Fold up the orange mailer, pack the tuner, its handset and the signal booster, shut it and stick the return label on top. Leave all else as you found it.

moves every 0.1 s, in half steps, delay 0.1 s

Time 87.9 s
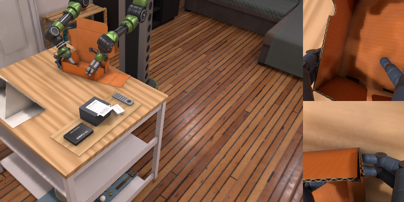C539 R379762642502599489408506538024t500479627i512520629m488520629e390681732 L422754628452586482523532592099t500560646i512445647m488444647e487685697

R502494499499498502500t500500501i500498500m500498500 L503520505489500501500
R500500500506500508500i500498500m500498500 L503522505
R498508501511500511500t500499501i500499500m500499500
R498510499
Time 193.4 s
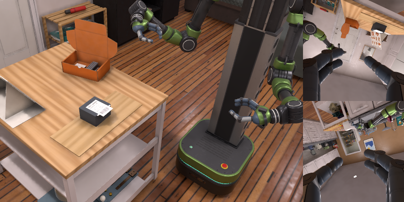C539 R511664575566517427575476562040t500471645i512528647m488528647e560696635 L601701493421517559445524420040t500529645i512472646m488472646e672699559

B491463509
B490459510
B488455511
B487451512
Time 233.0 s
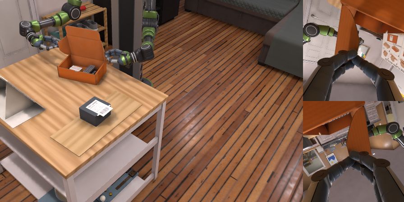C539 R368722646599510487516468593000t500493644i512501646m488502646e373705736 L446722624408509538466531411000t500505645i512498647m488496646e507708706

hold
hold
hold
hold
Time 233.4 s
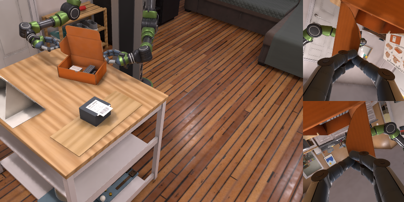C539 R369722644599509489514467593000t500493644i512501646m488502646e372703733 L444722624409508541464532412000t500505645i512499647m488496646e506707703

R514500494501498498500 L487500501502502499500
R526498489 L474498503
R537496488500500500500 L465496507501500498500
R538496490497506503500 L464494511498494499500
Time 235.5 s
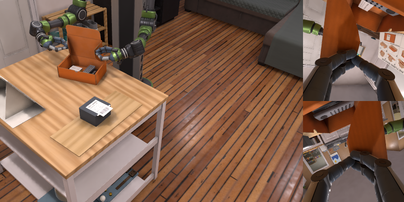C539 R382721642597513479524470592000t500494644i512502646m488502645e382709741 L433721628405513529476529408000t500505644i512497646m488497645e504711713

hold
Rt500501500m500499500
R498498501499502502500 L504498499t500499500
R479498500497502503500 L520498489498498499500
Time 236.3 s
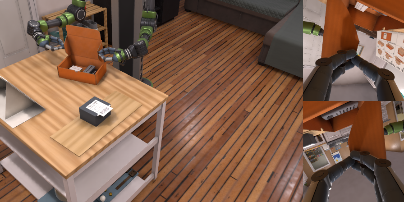C539 R375721642596514475528474592000t500494644i512502646m488502646e380708740 L439721625404514526479526406000t500505644i512497646m488496646e505711713

R477478560492512506500 L551478541490486499500
R493476571495512505500 L543478560492488500500
R500476573495512503500 L538478565494488500500t500495498i500507498m500503499
R510476567495512503500 L525476565494490500500t500491496i500510497m500506498
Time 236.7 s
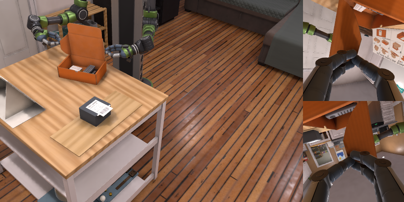C539 R370717651593516467536480591000t500494644i512502646m488502646e383711748 L448717630403516517487520403000t500505645i512497646m488496646e508713723

R517478557495510503500 L513476558494490500500t500493497i500506498m500505498
R516484538 L503484540t500495498i500503498m500503499
Lt500497498i500502498
Lt500495498i500503498m500503499
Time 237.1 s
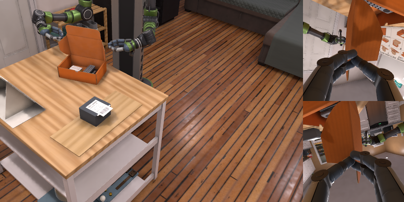C539 R372714660591517461542483589000t500494644i512502646m488502646e390714757 L450714639402517511492517402000t500504644i512498647m488497646e508715735

L501498502t500496498
Lt500499500i500501500m500501500
L501498502t500501500i500500499m500500499
Lm500500499
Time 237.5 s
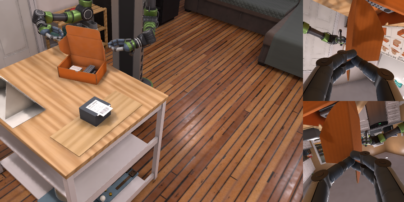C539 R373714660591517461541482589000t500494644i512502646m488502646e390714757 L450714639402516511492517402000t500504645i512497647m488496646e508715736

hold
R501498502 L501498502t500499500m500501500
R502496507t500494501i500506501m500506501 L501498511500498500500t500505501i500494501m500495501
R503496511500498500500t500479502i500522502m500523502 L500496521500496500500t500522502i500479502m500480502
R506496508t500467501i500535501m500536501 L496496522t500529501i500466501m500471501
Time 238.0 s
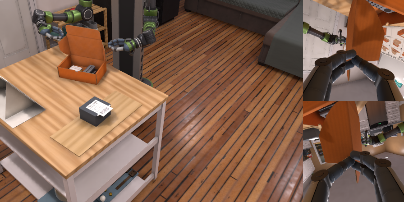C539 R373714660591517461541482589000t500493644i512503646m488503646e390714758 L450714640402516511492517402000t500505645i512496646m488496646e508715736

R510498501t500470500i500529500m500530500 L490498512t500531500i500472500m500468500
R516500488498498499500i500522499m500522499 L480502498t500521499i500478499m500477499
R521504477 L472504488
R527504472 L466504488
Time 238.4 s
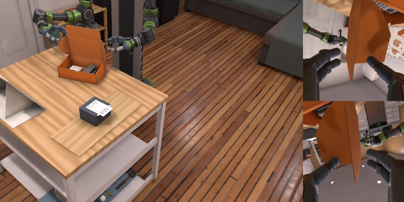C539 R374714660591516462541483590057t500461646i512535647m488535647e391714758 L448714642402516509493517402055t500537646i512465647m488465647e508715739

R530504475 L463504492
R533502480 L463502498
R535502487i500501500 L463502504
R527502491 L474502505
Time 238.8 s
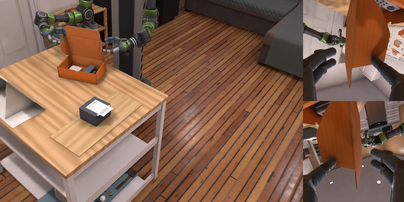C539 R378715656591516463540483590065t500458645i512540647m488540646e391714757 L442715640402516509493517402066t500542645i512460647m488459646e508715737

hold
L495500503
Rt500499501
hold
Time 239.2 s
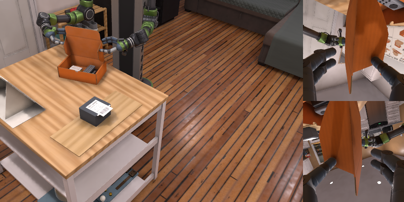C539 R382715654591516462540483590065t500458645i512541647m488540646e392714757 L439715640402516509494517402066t500543645i512459647m488459646e508715737

hold
hold
R511498499500498500500t500504500i500495500m500495500 L491500502500502500500t500495500i500505500m500505500
R518498495500496500500 L482500503500504500500
R523498494499494498500t500505499m500495500 L478500504499506502500t500495500i500505500m500505500
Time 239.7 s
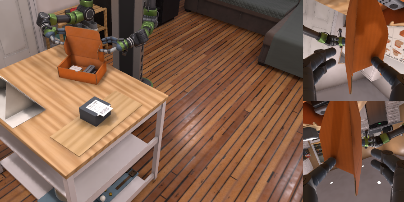C539 R382715654591516462540483590066t500457646i512540647m488540647e392714757 L439715640402516509494517402066t500542645i512460647m488460646e508715737

R523500494499494496500t500505500i500495500m500495500 L477500506501506504500t500495500i500505500m500505500
R521500498497496495500t500505500i500495500m500495500 L481500507500504506500t500495500i500505500m500505500
R521500500500498494500t500499500i500495500m500495500 L481498509502502507500t500495500i500505500m500505500
R521500500500498494500t500498500i500495500m500495500 L485500508502502507500t500501500i500505500m500505500
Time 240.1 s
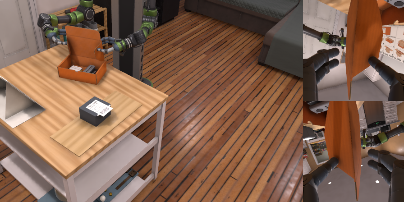C539 R385715653593514465537483591054t500463646i512534647m488534647e392714757 L435715641402515512490517402054t500537645i512466647m488466646e507715736

R517500499500498494500t500498500i500495500m500495500 L488500507502502507500i500505500m500505500
R515500500498498493500i500494500m500495500 L490500507502502507500i500505500m500505500
R512500501i500494500m500495500 L490498506i500505500m500505500
R510498503499498496500i500494500m500495500 L492500506501502504500i500505500m500505500
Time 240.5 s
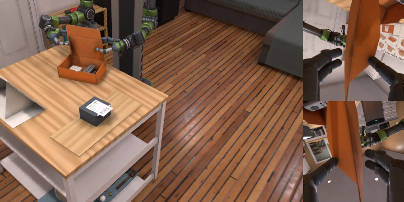C539 R388715653593511466536482592050t500461645i512529647m488528647e393714757 L433715642401511513489518402049t500537645i512471647m488471647e507715736

R508498502499496498500i500494500m500495500 L495498505501504502500i500505500m500505500
R508498502499496496500i500494500m500495500 L495500505501504504500i500505500m500505500
R506500500499498496500i500494500m500495500 L495500503501502504500i500505500m500505500
R506500500500498494500i500494500m500495500 L495500503503502505500i500505500m500505500
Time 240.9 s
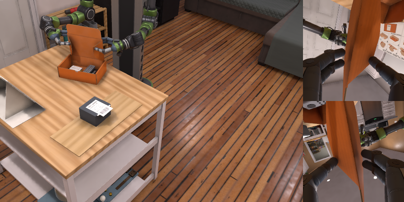C539 R389715653594508467534482592044t500461646i512522647m488523647e393714757 L432715642401508515487518403044t500538645i512477647m488477646e507715735

R504500501500498494500i500494500m500495500 L497500503503502505500i500505500m500505500
R504500501i500494500m500495500 Li500505500m500505500
R502500501501498498500i500494500m500495500 L499500502501502502500i500505500m500505500
R502500499501496498500i500499500m500498500 L500500500501504504500i500505500m500502500
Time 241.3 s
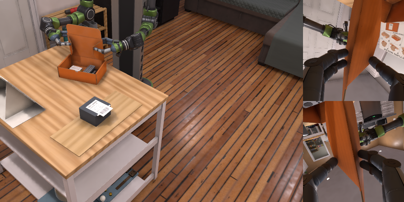C539 R390715653595505468533481593039t500461646i512516647m488518647e393714757 L431715642401506516486519403039t500538645i512483647m488482647e507715735

R501500498499496496500t500513498i500492496m500493497 L501500498503504505500i500505500m500499500
Rt500525494i500484493m500485494 Li500505500
R499500498501498496500t500533489i500477488m500478489 L501500498501502502500t500494499i500504498m500505498
R498500499501498496500t500525492m500481491 L501500498501502502500
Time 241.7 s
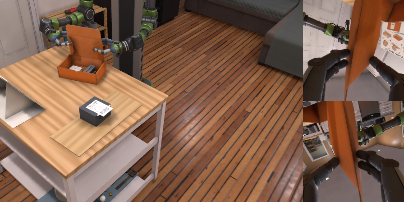C539 R390715652595503469531480593026t500469644i512511646m488513645e392714756 L431716642402503517484520403037t500539645i512486647m488483647e507715734

R496500499499498496500t500518493i500478490m500481492 L501500498501504504500t500493499
R498500499499498496500t500514496i500481493m500485495 Lt500495500i500504499m500504500
R498500499t500514495 L500498500
Rt500517494i500481491m500485494
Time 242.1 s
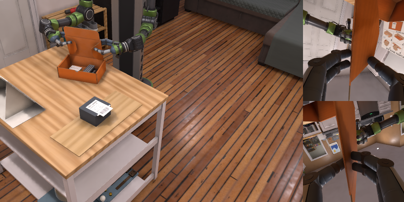C539 R389715652596501471529479593003t500482641i512502643m488502642e392714755 L431716641402501519482521404030t500535645i512488646m488488645e507715732

Rt500519493i500480490m500485493 Lt500496500i500504499m500502500
Rt500520492 Li500504499m500502500
Lt500496499
Lt500495499i500504499m500502499
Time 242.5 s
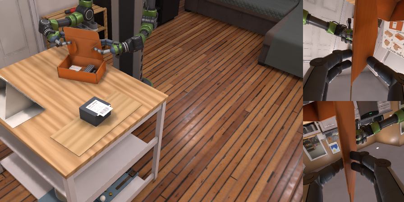C539 R389715652596501471528479593002t500481642i512500644m488500643e391714755 L431716641402501519482521404027t500534645i512490646m488490646e507715732

Li500504499m500502499
Lt500494500i500505499m500503499
Lt500494499i500506498m500504499
Lt500493499i500507498m500505499
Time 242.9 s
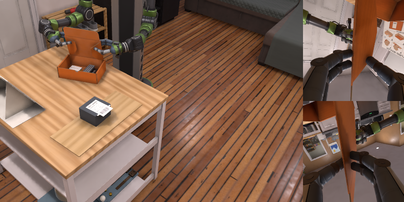C539 R389716652596501471528479593002t500481642i512500644m488500644e391714755 L431716641402501519482521404024t500532645i512491646m488491645e507715732

Lt500493498i500508497m500506498
Lt500492499i500509497m500507498
Lt500492499i500509497m500507498
Rt500521491i500480488 Lt500492499i500509497m500507498
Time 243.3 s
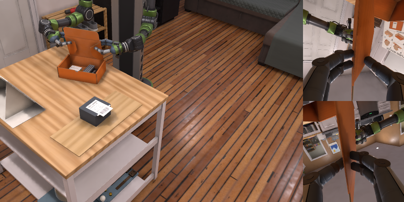C539 R389716652596501471528479593002t500481642i512500644m488500644e391714755 L431716642402501519481521404017t500528644i512494646m488494645e507715732

Lt500491498i500510496m500508497
Lt500491498i500511496m500508497
Lt500490497i500511496m500509497
Lt500491498i500511496m500509497
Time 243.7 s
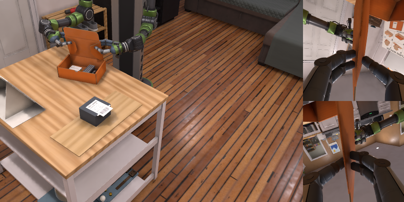C539 R389716652596501471528479593002t500481642i512500644m488500644e391714755 L431715642402501519481521404008t500523644i512497645m488498644e507715732

Lt500490497i500511496m500509497
Lt500490497i500512495m500509496
R500500500502500501500 L501502498502500499500t500489496m500510495
R498500493506500500500 L500502494509500498500t500488496i500513494m500511495
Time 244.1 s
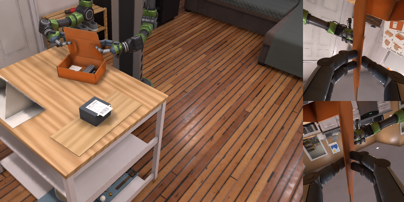C539 R389716652596501471528479593002t500481642i512500644m488500644e391714755 L431715642402501519481521404002t500520643i512500645m488501644e507715732

R496502486513500497500 L498504485516500496500t500487495i500514493
R495506480520500495500 L496508478522500496500t500486495m500511494
R494508476527500493500 L493510473527500493500t500485494i500515492m500512493
R493510473531500492500 L494512471529498492500
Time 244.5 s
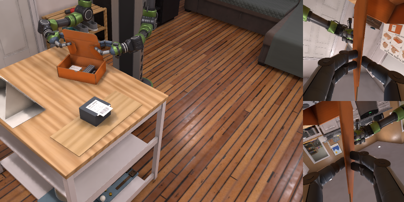C539 R389716649596501471528470591002t500481642i512500644m488499644e390713753 L430716639402501520482530406001t500520643i512501645m488502644e506714730

R492514471534500491500 L492516469534498491500t500483494i500516492m500513493
R492516469536500491500 L493518467536500489500
R491520466540500491500 L491524464541500489500t500482493i500517491m500514492
R491526464542500491500 L491528464543500487500t500481492i500518490m500515491
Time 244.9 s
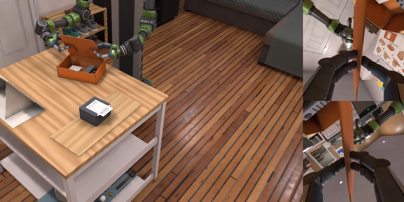C539 R387719644596502472526452584002t500481642i512500644m488500644e387711747 L429718634402502520484548414001t500519644i512501646m488502644e505713723

R491528466544500490500 L491532464545500488500
R492530469544500492500 L492532469545500488500t500480491i500519489m500516490
R494526476538500492500 L494528476538500490500
L497520487t500479490i500520488m500517489
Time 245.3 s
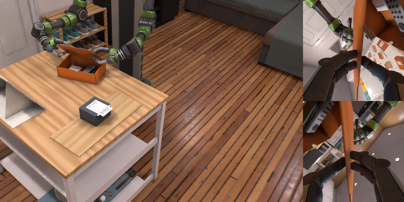C539 R386723638596503472522431569002t500481642i512500645m488499644e383709739 L427723627402503520487569429001t500519644i512501646m488502644e503711714

Ri500478487 Lt500478489i500521487m500518489
L501504502
hold
R501500502
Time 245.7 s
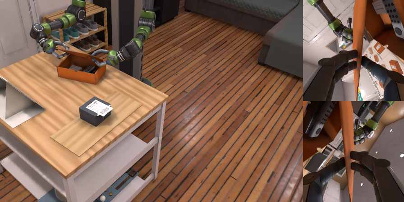C539 R385725637596503473521426563002t500481642i512500645m488499644e381707736 L427724626402503521489574434000t500519643i512501645m488502644e502710711

Rt500517493i500482490m500489494
R499502498504500501500t500507498i500493497m500496498
R495502495506500500500t500499500i500501500m500501500
R491504493507500498500t500498500i500502500m500502500
R485506494t500497500i500502499m500503499
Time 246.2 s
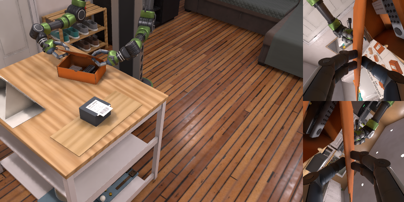C539 R385725636596504473521424562004t500480643i512502646m488501644e381707736 L427725626402504521489574434000t500520643i512501645m488503644e502710711

R476508495t500496500i500502499m500502499
R469508500t500487501i500518499m500519500
R464506502t500474501i500532498m500526500
R461504506t500463500i500543496m500538499
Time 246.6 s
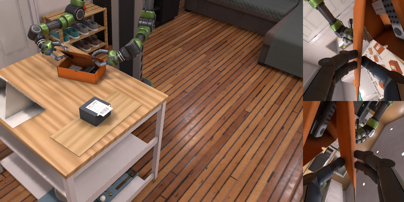C539 R382727635596503473520423561019t500474643i512510647m488509645e379705734 L427725626402504521489574434000t500520643i512501645m488503644e502710711

R458502509t500466500i500537499m500538500
R457500511t500478501i500527501m500530501 L501502502500500500500
R458494515t500491501i500513502
R462488516499498504500t500500501 L502502501502500499500
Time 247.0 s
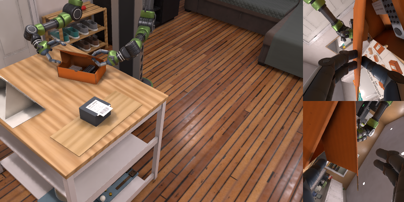C539 R375727636596503473520423561099t500436645i512553645m488551646e375704732 L427725626402504521489574434000t500519643i512501645m488503644e502710711

R477470516493492517500t500505500
R490452512484484533500t500507500 L502502501
R504436507478478548500
R511430505475476553500 L502502501502500501500
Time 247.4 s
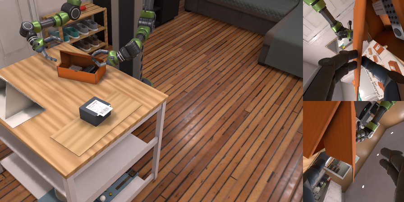C539 R370724639597510476523427564103t500438645i512558647m488558647e373703732 L427725626402504521489575435000t500519643i512501645m488503644e502710710

R511428505474476555500
R513430506474476555500
R520434503475476553500
R529440500475476553500
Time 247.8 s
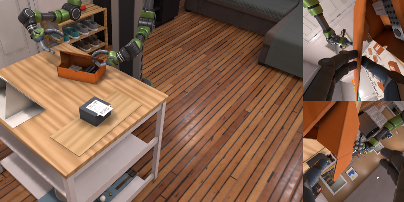C539 R371713640592537486534446577101t500440645i512558647m488558647e374703730 L427725626402503521489576436000t500519643i512501645m488503644e502709710

R558454492476476549500
R586470483476478547500
R610484477479478546500
R622490474479480546500
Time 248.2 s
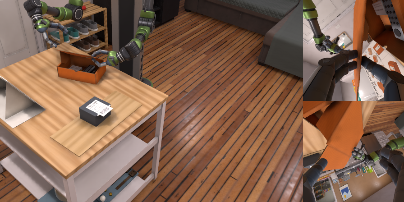C539 R379705638579561490535469588101t500440645i512558647m488558647e379703728 L427725626402503521489576436000t500519643i512501645m488503644e502709710

R625492475479480544500
R626492473479480544500
R622494474481482538500
R615496474484484533500
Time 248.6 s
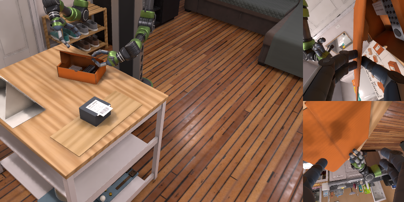C539 R399705634561579490530488595101t500440645i512558647m488558647e390704727 L427725626402503521489576436000t500519643i512501645m488503644e502709710

R603502475490490522500
R588504475
R561506482
R532502490498500499500
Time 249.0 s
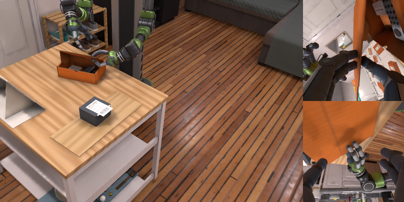C539 R416705629549587489524499597101t500440645i512558647m488558647e398704725 L427725626402503521489576436000t500519643i512501645m488503644e502709710

hold
hold
hold
R497506489
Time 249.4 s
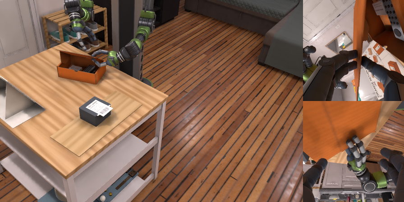C539 R420705628549587488524500597101t500440645i512558647m488558647e400704724 L427725626402503521489576436000t500519643i512501645m488503644e502709710

R494514477
R492520471504498499500
R490524470506494500500
R489524474510492501500
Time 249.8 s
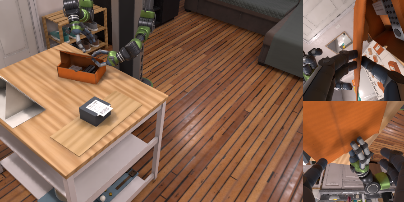C539 R419708624549587489523499597101t500440645i512558647m488558647e400703722 L427725626402503521489576436000t500519643i512501645m488503644e502709710

R489524478512490501500
R490526483515488500500
R490528485515486498500
R489532489517486499500 Lt500475489
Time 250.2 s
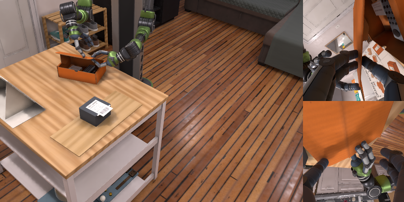C539 R418712620549587499517492598098t500443646i512558647m488558647e398700717 L427726625402504521489576436001t500521643i512502645m488504644e502709710

R490536493517486499500t500497500
R492538500517488499500
R493538504517488499500t500496500
R497534510519492499500t500496499
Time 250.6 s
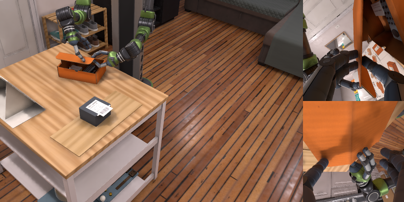C539 R416717619550586510508483598099t500442646i512558647m488558647e397696712 L427726626402504521489576436001t500521643i512502645m488505643e502710710

R500532515519496499500
R503532518521498500500 L500496500500500500500
R504532522521500500500 L500498500502500499500
R506532524518500501500 L499500498
